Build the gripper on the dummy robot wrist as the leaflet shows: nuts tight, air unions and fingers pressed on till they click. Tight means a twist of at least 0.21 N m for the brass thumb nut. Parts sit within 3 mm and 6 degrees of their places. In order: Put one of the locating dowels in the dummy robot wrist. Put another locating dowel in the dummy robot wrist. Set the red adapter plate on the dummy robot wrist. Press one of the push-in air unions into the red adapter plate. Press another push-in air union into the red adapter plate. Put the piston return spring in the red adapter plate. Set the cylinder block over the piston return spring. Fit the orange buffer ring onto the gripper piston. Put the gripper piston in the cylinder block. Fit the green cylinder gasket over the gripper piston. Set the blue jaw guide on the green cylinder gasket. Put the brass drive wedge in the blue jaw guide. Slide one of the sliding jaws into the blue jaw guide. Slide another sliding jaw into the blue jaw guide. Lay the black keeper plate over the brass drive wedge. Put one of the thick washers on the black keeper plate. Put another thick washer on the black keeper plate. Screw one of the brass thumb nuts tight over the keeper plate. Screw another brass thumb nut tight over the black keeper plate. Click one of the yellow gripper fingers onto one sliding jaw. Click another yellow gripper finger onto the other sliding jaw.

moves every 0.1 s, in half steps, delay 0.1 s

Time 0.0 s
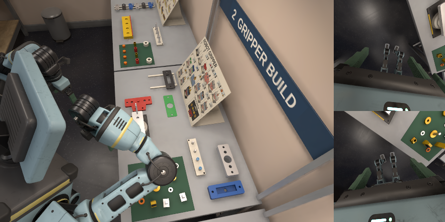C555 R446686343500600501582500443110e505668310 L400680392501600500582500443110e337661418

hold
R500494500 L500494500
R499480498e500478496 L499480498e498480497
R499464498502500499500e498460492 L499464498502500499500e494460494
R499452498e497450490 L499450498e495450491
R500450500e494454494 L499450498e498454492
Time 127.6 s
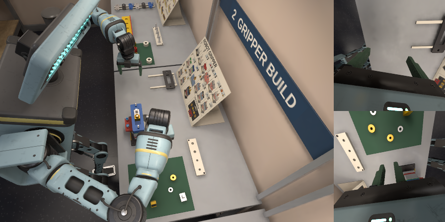C555 R505706345500600501402500479025e483658274 L461712463501600500600499492102e406654518

R558548405499498498500
R557548404499498498500
R557546404500498500500
R558544405500498500500e472508468
R555542412499498498500
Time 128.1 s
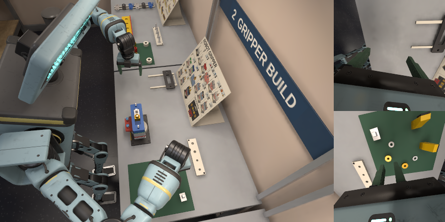C555 R521719319499600501403500477025e474664260 L461712463501600500600499492102e406654518

R548540420499498498500
R533536441
R523526463499498498500
R511514484
hold
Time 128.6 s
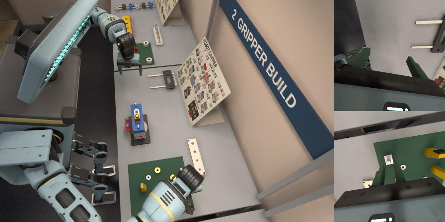C555 R531728303500600501403500475025e470666256 L461712463501600500600499492102e406653517

hold
R500500500
R500502500
R500516500
R499528498
R497534499
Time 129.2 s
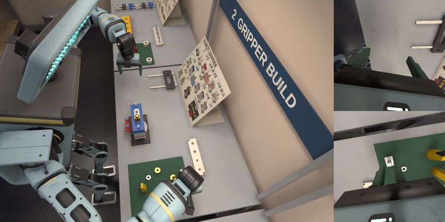C555 R531730303500600500403500475025e470667256 L461712463501600500600499492102e406653517

R498532501
R500520500500498500500
hold
hold
R498500501500500500475
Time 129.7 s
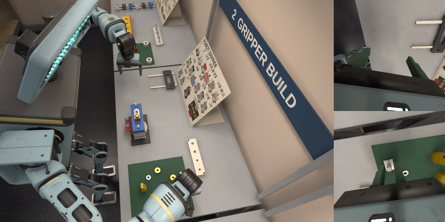C555 R531735303500600501403500474025e470669256 L461712463501600500600499492102e406653517

hold
R500500500
hold
R500496500
R500482500
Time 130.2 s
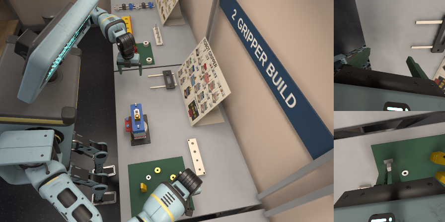C555 R531735303500600501403500474011e470669256 L461712463501600500600499492102e406653517

R502464499
R502452499
R501450502
R500468500
R500488500
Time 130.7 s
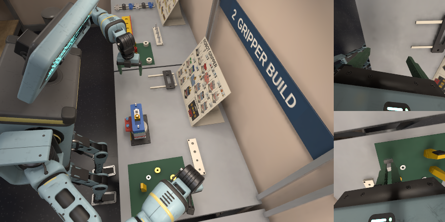C555 R531725303501600501403501474011e470666255 L461712463501600500600499492102e406653517

hold
hold
R486488520500502500500
R471476545
R456462568500502500500e510482508
R445454581501502502500e515480514
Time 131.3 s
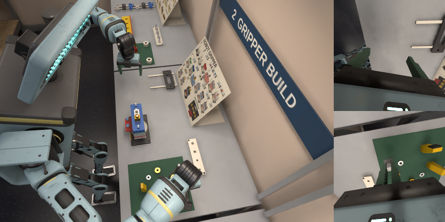C555 R528722307500600501403501475011e470665256 L461712463501600500600499492102e406653517

R439450589501502502500e519482521
R436450593501504502500e525484531
R436448596e532480539
R436448596500502500500
R436448596500504500500
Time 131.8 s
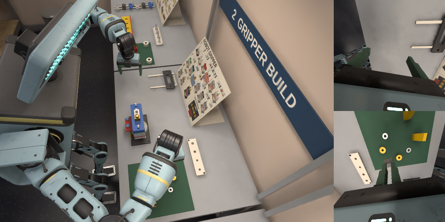C555 R511709331500600501402500478011e476660263 L461712463501600500600499492102e406653517

R436446596
R435452594501502502500
R436456596501504502500e534468582
R433470600
R432482601500502500500
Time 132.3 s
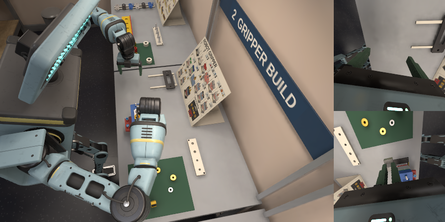C555 R494696357500600501402500481011e487653281 L461712463501600500600499492102e406653517

R435502594500504500500
R443516585
R461532556
R480540528
R492532510
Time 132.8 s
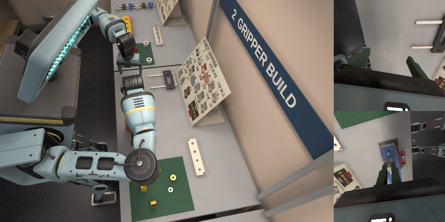C555 R478698380500600500401500483011e492652305 L461712463501600500600499492102e406653517

R498518501
hold
R500502500
hold
hold
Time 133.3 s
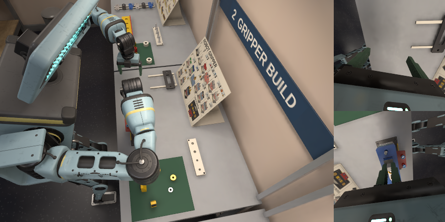C555 R477703382500600501401500483011e492655306 L461712463501600500600499492102e406653517

R502502499502500499500
R503506501
R501508502
R500510500e500498500
R500512500
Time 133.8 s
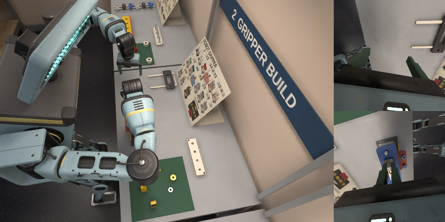C555 R477704382500600501401500483011e493656306 L461712463501600500600499492102e406653517

R500514500
R499516498
R500514500
hold
R500502500
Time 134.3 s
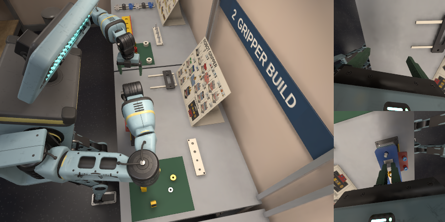C555 R477708382500600501401500483011e493657306 L461712463501600500600499492102e406653517

hold
hold
R500502500500500500515
R500502500500500500508
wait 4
R500482500 L523508507500498500468
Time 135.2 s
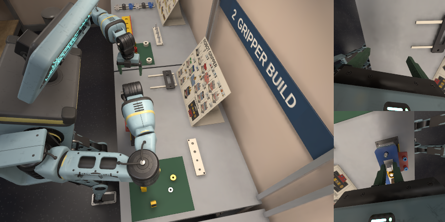C555 R477708382500600501401501483019e493657306 L461712463501600500600499492102e406653517

R502464496 L550518514500494500500
R515456477 L576526523500490500500
R528462453498500501517 L594532530500488500500
R545476423 L607536532500486500500
R556496402 L612538532502486499500e572504469
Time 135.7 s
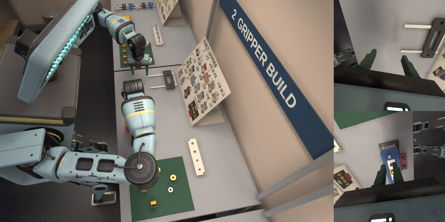C555 R480700377500600501401501483019e492653300 L476717468501600500600499499070e415654515

R561520395 L613538534502486499500e574506464
R559540396 L614536535501486497500e573512459
R555556400 L605540533501486497500
R554560406 L591540528501488497500
R554562406500502500500 L565538520501492497500
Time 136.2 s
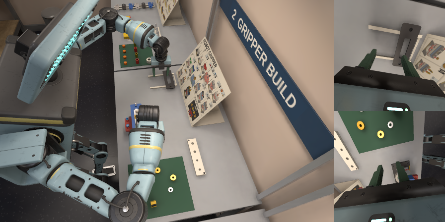C555 R496706349500600501401500483036e483658273 L506728477500600500599500513070e435658504

R553564404 L539534512502496499500
R553564404e458516444 L517520506
R552562407 L505506501
R549560413
R543558424
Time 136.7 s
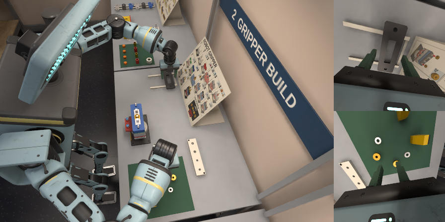C555 R510724324500600501401500484036e472665257 L516735480501600500599499516070e443662499

R529552446
R517540469
R507522489
hold
R500500500
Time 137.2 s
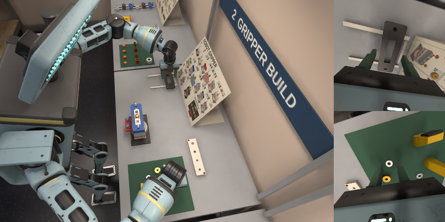C555 R517736311500600501401500484036e468669253 L516734480501600500599499516070e443662499

hold
hold
L500508500498498501500
L500518500
L500522500
L501520502
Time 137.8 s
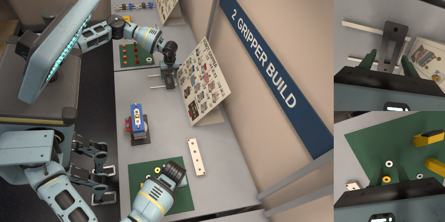C555 R517736311500600501401500484036e467669253 L516736480501600500599499517070e443663498

L501512502
hold
hold
L500500500500500500460
L500500500500500500460
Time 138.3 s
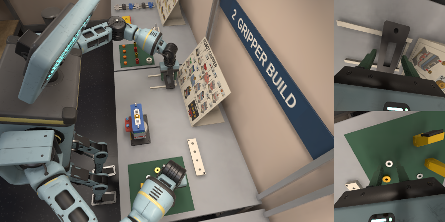C555 R517735311500600501401500484036e467669253 L516739480501600500598499517070e443665498

L500500500500500500460
L500500500500500500460
L500500500500500500490
L500500500500500500490
L500492500500500500490
L500474500
L500456500
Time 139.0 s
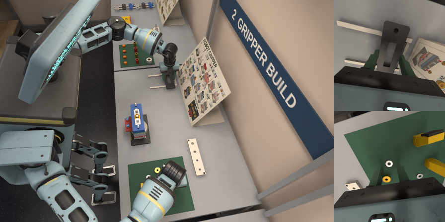C555 R517736311500600501401500484036e467669253 L516739480501600500599500517055e443664498

L500446500
L500458500e497476502
L500480500e500484500
hold
hold
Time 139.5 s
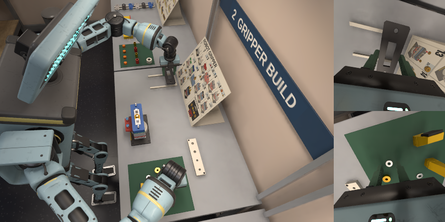C555 R517735311500600501401500484036e467668253 L516728480501600500598499517055e442659499

hold
hold
L491486477
L482472453
L471456431
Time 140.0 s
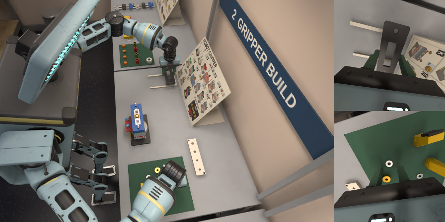C555 R517736311500600501401500484036e467669253 L515728478501600500598500517055e442659499

L462446416
L458438404
L456438398498500501500
L455438396e515464482
L455438396e517462478
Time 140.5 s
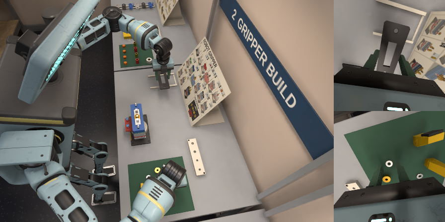C555 R517736311500600501401500484036e467668253 L505713455501600500598499517055e442652499

L454442395e524462470
L453450393
L453466388
L451486385
L450494383
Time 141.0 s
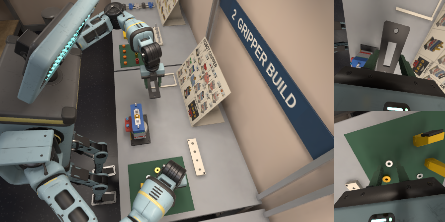C555 R517736311500600501401500484036e467668253 L492700426501600500598499517055e449642490

L451498385e543478428
L453500388
L456502398
L464508424
L477514449
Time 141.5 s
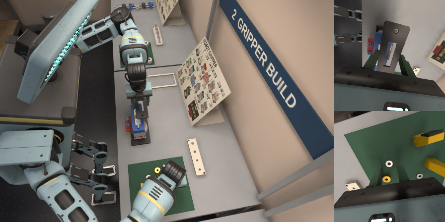C555 R517736311500600501401500484036e467668253 L479699396501600500599499517055e460638470

L489514474
L498512492
L500506500
hold
hold
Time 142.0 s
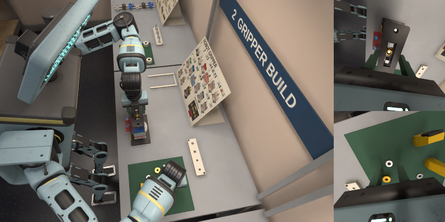C555 R517736311500600501401500484036e467668253 L476703389501600499599499517055e463640465

L500502500
L500506500
L500508500
L500510500
L500514500502500499500
L498520501
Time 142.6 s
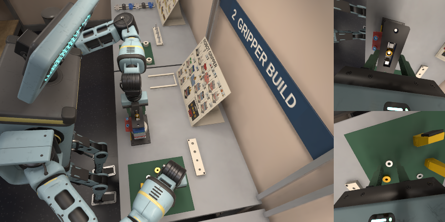C555 R517736311500600501401500484036e467668253 L476704389501600499599499517055e463640465

L498524501
L500522500
L500512500
L500504500
hold
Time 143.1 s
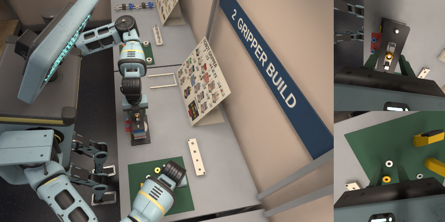C555 R517736311500600501401500484036e467668253 L476709389501600500599499517055e464643464

hold
L500502500500500500514
L500502500500500500509
hold
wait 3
R500510500498500501500
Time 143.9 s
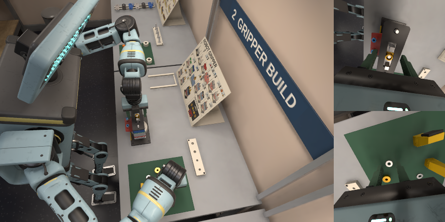C555 R517736311500600501401500484036e467668253 L476710389501600500599499517064e464643464

R501520502
R501524502
R500520500
R500512500
R500504500
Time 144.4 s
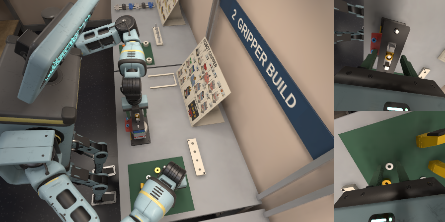C555 R518740311500600500401500484036e468670254 L476710389501600500599499517064e464643464

hold
R500500500500500500464
hold
hold
hold
R500498500
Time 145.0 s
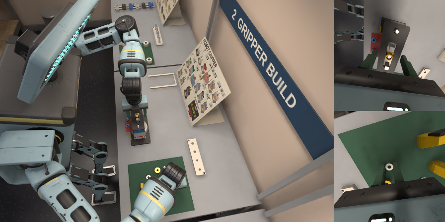C555 R518740311500600500401500484020e468670254 L476710389501600500599499517064e464643464

R500482500
R500464500
R500452500
R500452500
R500470500
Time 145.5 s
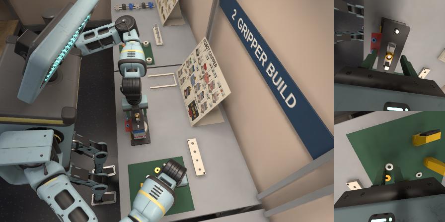C555 R518732311500600500401500484020e468668253 L476710389501600500599499517064e464643464

R500490500
hold
hold
R491488519 L500482500
R480474542 L499464505
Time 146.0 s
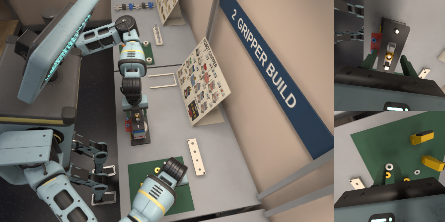C555 R517730311500600500401500484020e468667253 L476709389501600500599499517064e464643464

R472460563e521486520 L494452529
R463450580e530482531 L484454556
R458444590e538480540 L476470586
R455442594e541478550 L471488605e442496599
R455442594 L468500614e428504607
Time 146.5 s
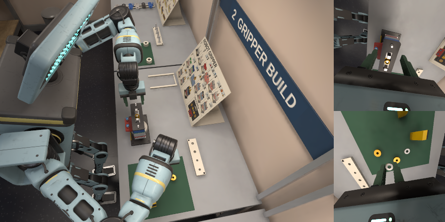C555 R508717331500600500401500484020e474663260 L472699403501600500599499517064e458638476

R458438594 L468500614e418506602
R455442594 L466504613
R456442595 L469500613
R454456599 L468502614
R452468600 L468502614
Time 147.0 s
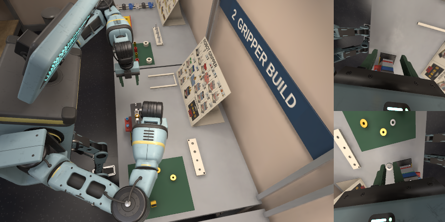C555 R496701357500600500401500484020e486656279 L464700434502600500599498517064e435642503

R450484604e527480600 L468502614e380528561
R449494607502500499500 L468502614e379526546
R450500608 L468502612
R449500607 L468502612
R452502600 L471504605
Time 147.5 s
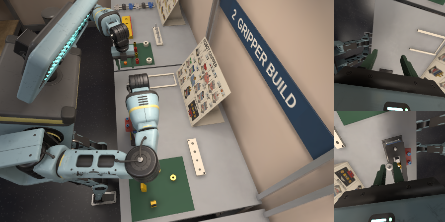C555 R482698386500600500401500484020e492652307 L455700465502600500599498517064e402650518

R459504589502498499500 L474504594500500500500
R469510565 L481506569
R480516542 L487510545
R491516519 L496506521
R499512505
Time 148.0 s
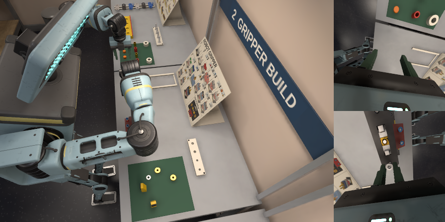C555 R473701404500600500401500483020e491652329 L449702485501600499599499517064e381657520

R500506500
hold
hold
hold
R500504500
R500506500501500502500
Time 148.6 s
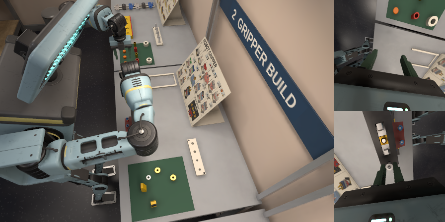C555 R473702404500600501401500483020e491653329 L449702485501600500599499517064e380657520

R500510500
R500512500
R500514500
R500516500
R500516500
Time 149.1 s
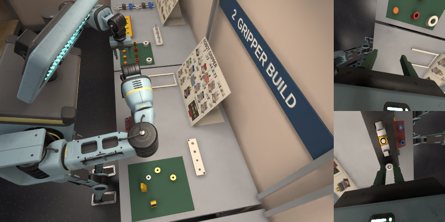C555 R473705404499600501401499483020e491655329 L449702485501600500599499517064e380657520

R500516500
R500510500
hold
hold
R500502500500500500515
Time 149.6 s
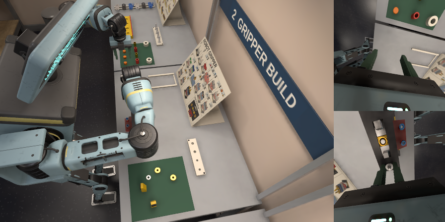C555 R473708404499600501401500483020e491656329 L449702485501600500598499517064e380657520

R500502500500500500510
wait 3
R500502500
hold
hold
R502482499
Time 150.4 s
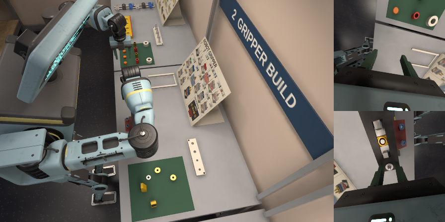C555 R473708404500600501401500483030e491656329 L449702485501600500598499517064e380657520

R502462492500500500506
R509456464
R516464433
R524478402
R527492384498500501500
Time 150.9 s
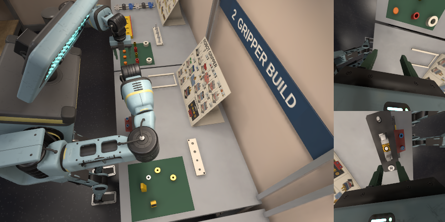C555 R475700397500600501401500483036e492652321 L449702485501600500598499517064e380657520

R527500377
R527502377e483502373
R528512379
R528528382
R525554393 L500500500
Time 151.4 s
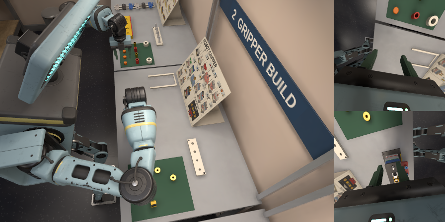C555 R483700364500600501401500483036e489654288 L449702485501600500599499517064e380658520

R522576403
R521586409
R520584412
R518580415e445524435
R515574424e450518446
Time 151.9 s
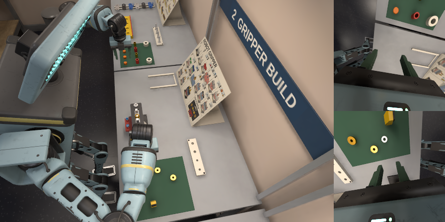C555 R489719338500600501401500483036e475665261 L449702485501600500598499517064e380658520

R511560445e463512461
R507544465e479512480
R505520485
R501506495
hold
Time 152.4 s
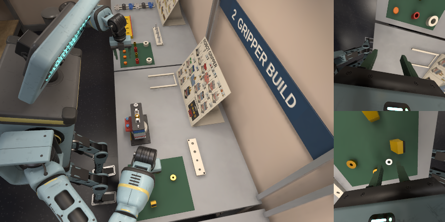C555 R492733325500600501401500483036e467668252 L449702485501600500598499517064e380658520

hold
R501516502497500499500
R501530502
R499536503
R500530500
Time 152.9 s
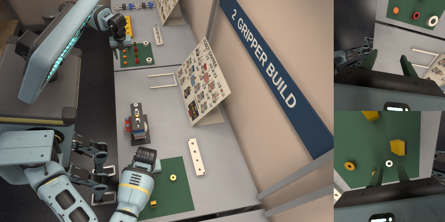C555 R492737325500600499401500483036e467670253 L449702485501600500598499517064e380658520

R500518500
R500506500
hold
R500500500499500498464
hold
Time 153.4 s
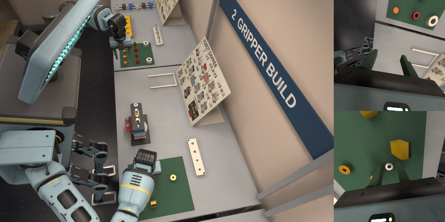C555 R492741325500600499401500483036e467671254 L449702485501600500598499517064e380658520

R500500500500500500500
hold
R500496500
R500482500
R500466500
